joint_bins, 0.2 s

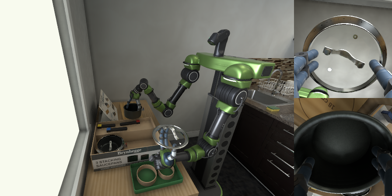R joints 1 23 124 -18 -107 -144, 574 -237 217, 16 18 -97, -73 69 0, 106, tips 0 -63 151, 12 60 151, -12 60 150. L joints 8 7 92 -139 -79 90, 503 348 365, 0 0 100, 0 100 0, 92, tips 0 57 148, 12 -52 147, -12 -52 147. Torso joints 557. Base. Camera 730 784 768, -24 -88 -40, -97 25 3

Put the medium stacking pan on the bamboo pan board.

154 125 128 147 135 113 255 128 128 128 128 128 128 128 128 128 128 128 128 128 128 128 255 128 128 128 128 128 128 128 128 128 128 128 128 128
